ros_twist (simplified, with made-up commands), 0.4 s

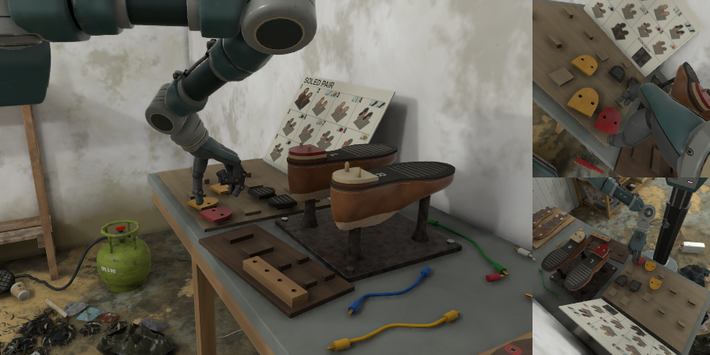R 398 -20 886, 0 0 -100, 98 18 0, 70, tips 15 4 125, 24 89 126, 7 89 125, -10 40 66, -21 39 59. Base. Camera 51 -860 1226, 46 83 -32, 87 -49 0

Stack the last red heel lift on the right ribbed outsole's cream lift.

twist: {linear: {x: -0.001, y: 0.001, z: -0.031}, angular: {x: -0.01, y: 0.00, z: 0.04}}
gripper: {position: 0.070}
thumb: {thumb_x: 0.000, thumb_y: 0.000, thumb_z: 0.000}
index: {index_x: 0.000, index_y: 0.000, index_z: 0.000}
middle: {middle_x: 0.000, middle_y: 0.000, middle_z: 0.000}
ring: {ring_x: 0.000, ring_y: 0.000, ring_z: 0.000}
little: {little_x: 0.000, little_y: 0.000, little_z: 0.000}
cmd_vel: {linear: {x: 0.000, y: 0.000}, angular: {z: 0.000}}
